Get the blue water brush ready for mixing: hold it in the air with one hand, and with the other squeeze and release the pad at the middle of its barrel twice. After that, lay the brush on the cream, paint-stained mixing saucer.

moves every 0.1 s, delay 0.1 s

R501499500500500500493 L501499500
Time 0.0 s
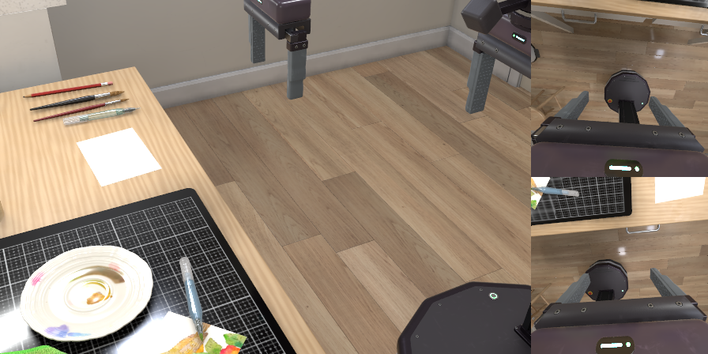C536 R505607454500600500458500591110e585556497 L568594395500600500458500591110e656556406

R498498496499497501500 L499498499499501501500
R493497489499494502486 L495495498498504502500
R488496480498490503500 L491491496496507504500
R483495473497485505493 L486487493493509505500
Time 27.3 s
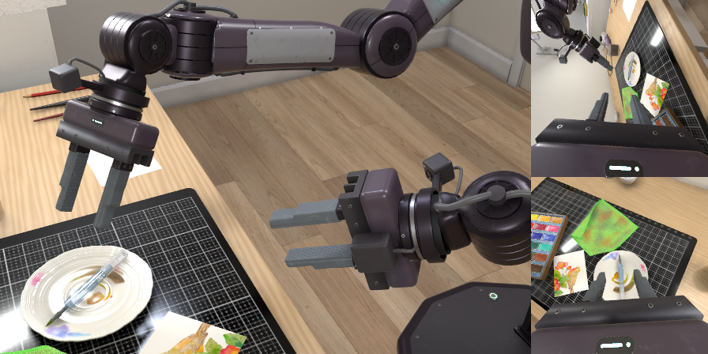C536 R446624398469580449415500552050e543598465 L505611374411536528533593486040e640599335

hold
hold
hold
hold
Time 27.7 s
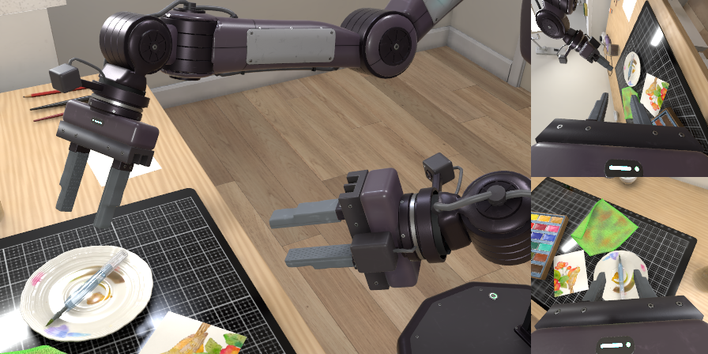C536 R446624398469580449415500552050e543598465 L505611374411536528533593486040e640599335

done
